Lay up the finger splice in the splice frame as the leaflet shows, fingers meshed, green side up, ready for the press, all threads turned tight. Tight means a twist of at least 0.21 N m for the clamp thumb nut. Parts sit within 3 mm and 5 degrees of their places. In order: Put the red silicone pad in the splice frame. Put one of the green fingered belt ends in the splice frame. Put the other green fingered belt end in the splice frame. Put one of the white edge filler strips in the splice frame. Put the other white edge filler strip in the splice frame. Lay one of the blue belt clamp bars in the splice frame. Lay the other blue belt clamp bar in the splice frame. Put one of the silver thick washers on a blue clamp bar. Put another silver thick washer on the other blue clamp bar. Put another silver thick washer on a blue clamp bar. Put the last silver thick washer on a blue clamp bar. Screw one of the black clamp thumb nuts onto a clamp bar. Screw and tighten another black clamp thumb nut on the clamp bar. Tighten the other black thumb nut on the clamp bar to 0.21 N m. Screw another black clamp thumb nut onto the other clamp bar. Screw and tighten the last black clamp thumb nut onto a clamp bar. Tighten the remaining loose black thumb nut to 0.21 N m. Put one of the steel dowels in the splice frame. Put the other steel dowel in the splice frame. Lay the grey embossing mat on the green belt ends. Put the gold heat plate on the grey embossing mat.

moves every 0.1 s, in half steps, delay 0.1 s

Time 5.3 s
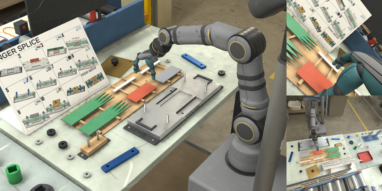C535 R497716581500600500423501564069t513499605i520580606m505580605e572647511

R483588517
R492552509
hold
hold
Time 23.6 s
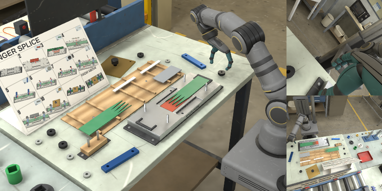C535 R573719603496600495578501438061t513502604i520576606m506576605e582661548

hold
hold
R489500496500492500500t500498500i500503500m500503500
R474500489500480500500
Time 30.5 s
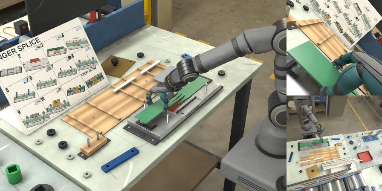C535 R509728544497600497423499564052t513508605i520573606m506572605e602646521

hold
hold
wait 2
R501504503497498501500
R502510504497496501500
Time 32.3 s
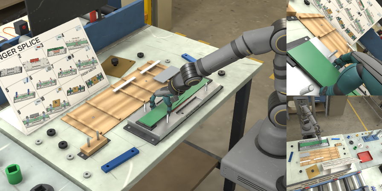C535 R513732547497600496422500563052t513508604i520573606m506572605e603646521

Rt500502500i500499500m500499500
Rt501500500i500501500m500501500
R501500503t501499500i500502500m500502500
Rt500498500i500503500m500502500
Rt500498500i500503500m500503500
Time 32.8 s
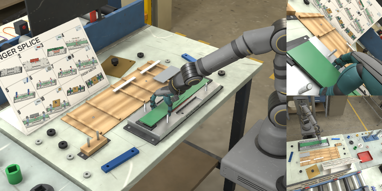C535 R513732547497600496422500563055t513506604i520574606m506573605e603646521

Rt500498500i500502500m500503500
Ri500499500m500503500
Ri500499500
Rm500502500
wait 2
R505500499
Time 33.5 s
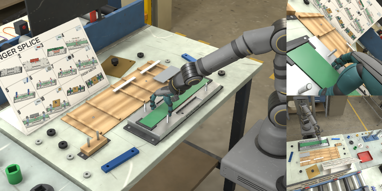C535 R513732548497600496422500563060t513504604i520575606m506578605e603646521

R507500497
R507500497m500499500
R505498499t499503500i500498500m499497501
R503488499t499509500i500501500m499491500
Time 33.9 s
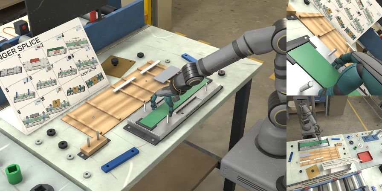C535 R514732547497600496422500563060t513504604i520576605m506578605e604646521

R501476503t499512500m500488500
R490470517t500511500m500501500
R477470538t500499500i500499500m500499500
R453474570501500498500t501502500i500495500m500498500
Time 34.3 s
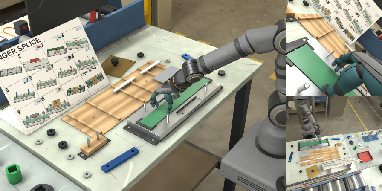C535 R513729548497600496422500563046t513515605i520576606m506572605e605645521

R434480598t500499500i500499500m500497500
R420486622503502499500t500503500i500495500m500493500
R412492634503502499500t500503500i500490500m500489500
R409496639t500503500i500489500m500495500
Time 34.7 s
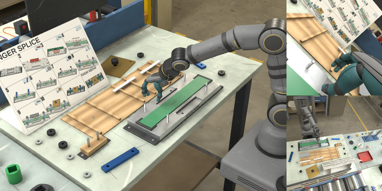C535 R503726563498600497422501563042t513515605i520572606m505567605e596647525

R408498641503500499500t500503500i500489500m500494500
R408502641504500500500t500503500i500494500e410574584
R410506637504502500500t500501500i500499500m500498500e412588587
R418510625504502500500t500506499i499497499m500496499
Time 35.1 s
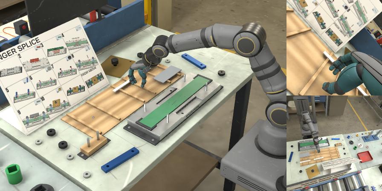C535 R488726588500600498423501563028t513519605i520560606m505559606e578659540

R430516609t500501500i500498500m500499500
R452520576
R472522546m500501500
R488516521m500501500
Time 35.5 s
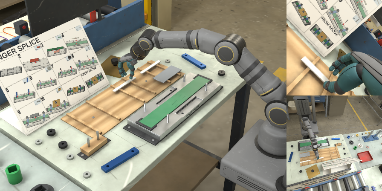C535 R479728601500600499423501564025t513521604i520558606m505558605e570671548

hold
R500504504
hold
hold
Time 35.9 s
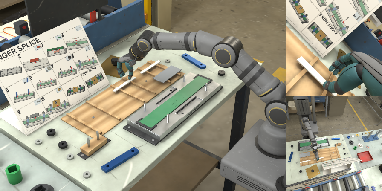C535 R478730603500600500423500564026t513520605i520558606m505558605e568674550

hold
R503504499
R504512498
R504524498
R504532498t500503500i500496500m500497500
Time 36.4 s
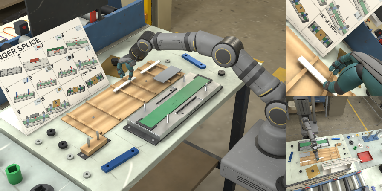C535 R478731603500600500423500564026t513520605i520558606m505558605e568674550

R503534499t500506500i500494500m500495500
R500528500i500494500m500495500
Rt500505500i500494500m500495500
R500508500t500505500i500494500m500495500
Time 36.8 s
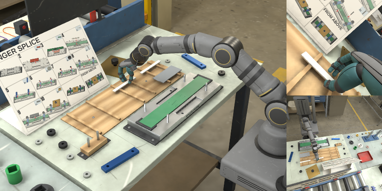C535 R479736602500600500423500564017t513525605i520553606m505554605e568674550

Rt500505500i500493500m500495500
Rt500500499i500499500m500495500
Rt500504498i499496498m500499499
Rt501509497i498495498m500498498
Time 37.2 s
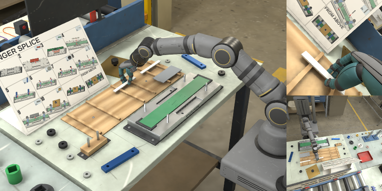C535 R479737602500600500423500564012t513525605i521549606m506549606e568674550

Rt501514496i498494497m500497497
Ri499494498m499496498
R502492501
R502480501i499493498
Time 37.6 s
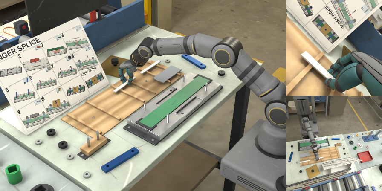C535 R479737602500600500423500564010t512527604i520549606m506550605e568674550

R509468496499500497500m500495498
R525462485500500496500
R552462468498500492500
R585464448497500486500
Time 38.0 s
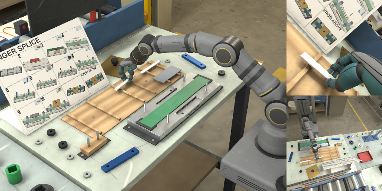C535 R480733602501600500423501564010t512527604i520549606m505550605e569672549

R610466433495500481500
R625470424495500478500
R633474419494498475500
R637478416494498475500
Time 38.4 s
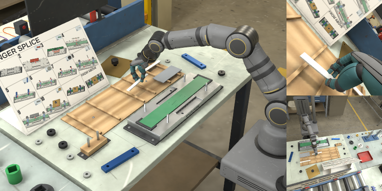C535 R497727590510599498423509564010t512527604i520549606m505550605e582656539

R631486422494498475500
R617494430495500478500
R590504447495500481500
R558514465
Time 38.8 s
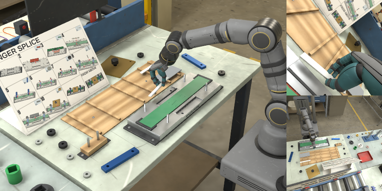C535 R515725579520598495424519563010t512527604i520549606m505550605e593650532

R532516482t503512497
R513512494
hold
hold
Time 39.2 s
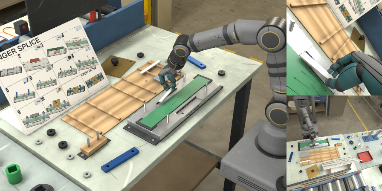C535 R522727574525597494425523562010t513527605i520549606m505550605e597648529

hold
hold
R500502500502502501500
R500502500505506503500
R500506500509508505500
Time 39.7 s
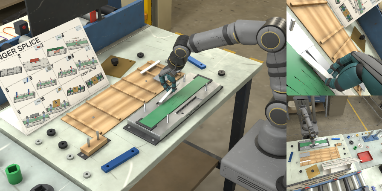C535 R522728574525597494426523563010t513527605i520549606m505550605e597648529

R500508500510508506500
R498512499
R498514499505504503500
R500512500502508504500
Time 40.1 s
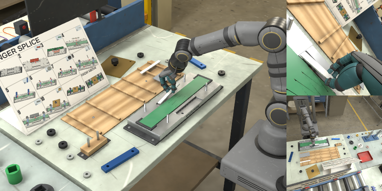C535 R522729574523597498428518567010t513527605i520549606m505550605e597647528

R500506500506514506500
R503504499512510514500
R505502499521504524500
R507502497523496528500
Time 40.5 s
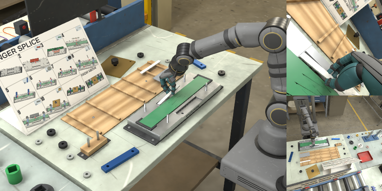C535 R522730574518598501431512571010t513527605i520548606m505550605e598647527

R506502494521494527500t501509497i499495498m500497499
R503502495514494520500t501503499i500498499m500499499
R502502497507496511500t500499500i500501500m500501500
Rt500499500i500501500m500501500
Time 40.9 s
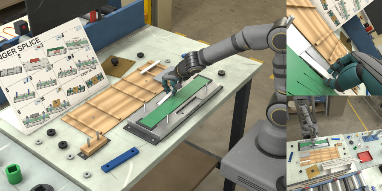C535 R523731574504599513428494570012t512526605i521549606m506551605e603646524

Rt500498500i500502500m500502500
Rt500498500i500503500m500503500
Rt500495500i500507500m500505500
Rt501495500m500503500
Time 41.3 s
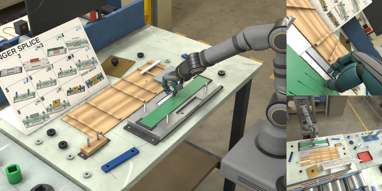C535 R523731574504599513428493569016t512524605i521552606m506553605e603646524

Ri499503500m500502500
hold
hold
hold
R504504500487492502500
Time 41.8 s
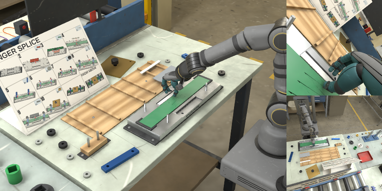C535 R523731574504599513428494569023t513521605i520556606m506556605e603646524

R506506501474486505500t500500499
R504506505473484507500
R498504508t500498500
R492502509t500497501
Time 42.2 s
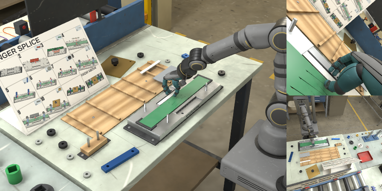C535 R523731573501600501424500564021t513523603i520556606m506556605e604646524

R489500510
R492492509t500498501
R494482506t500497501i500502500m500502501
R494474513
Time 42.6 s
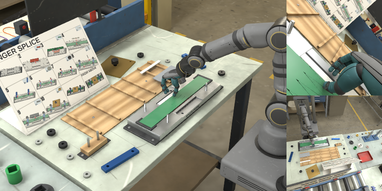C535 R522731574500600500423500564024t513520604i520556606m506556605e603646525

R491470527t499500500m500502500
R482474561t500501500
R470480596
R461486623t500501500
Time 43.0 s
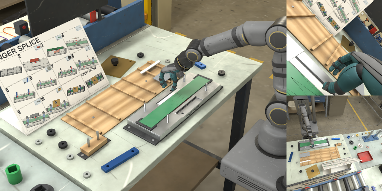C535 R519726582500600500423500564027t513519605i520558606m506558605e601647528

R455492641
R452496649
R453500652
R452502653
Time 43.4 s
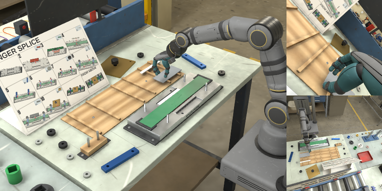C535 R513725601501600500423501564026t513520605i520558606m506558605e592651537

R454506654
R458512640
R463516623
R472520588
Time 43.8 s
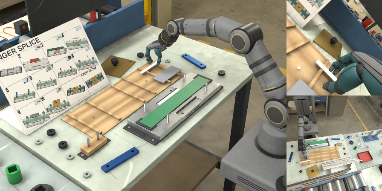C535 R506727627501600499423501564026t513520605i520558606m506558605e581667556

R483524555
R492520528
hold
hold
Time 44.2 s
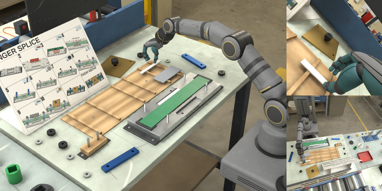C535 R504730634500600500423500564026t513520605i520558606m506558605e578674561

hold
R500500500
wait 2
R503504502
R507510504
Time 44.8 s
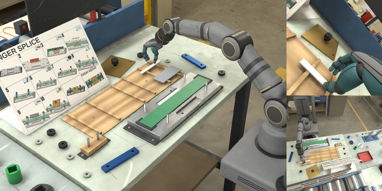C535 R504730634500600500423500564026t513520605i520558606m506558605e578675561

R509520505
R510530506t500503500i500497500m500499500
R509534505t500506500i500493500m500495500
R507530504t500506500
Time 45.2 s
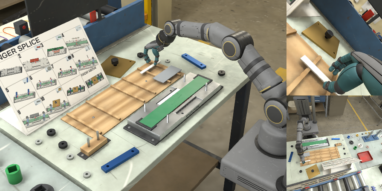C535 R505734635500600500423500564022t513522605i520555606m506557605e578675562

R503520502t500506500i500493500m500495500
R502512501t500506500i500493500m500495500
Rt500506500i500493500m500495500
Rt500500499i500499499m500495500
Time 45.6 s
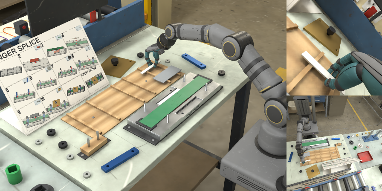C535 R506737635500600500423500564011t513527605i520549607m506551606e579675563

Rt500505498i499494498m500499499
Rt501510497i499493497m499498498
Rt501515496i499492498m499497498
R500490500m500496498
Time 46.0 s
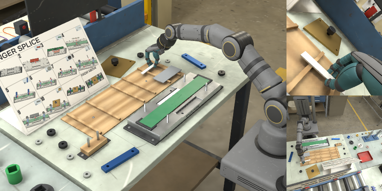C535 R506737635500600500423500564010t513526605i521548606m505550605e579676563

R500476500i498492497
R506464487499500497500t502513496i498491497m500495498
R514456469
R529456436498500492500
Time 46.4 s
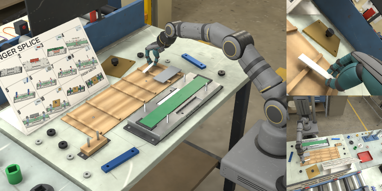C535 R506733633501600500423501564010t512527605i521548606m506551605e579673561

R543456405497500489500
R554460376497500486500
R561468359495498485500
R564474354496498484500
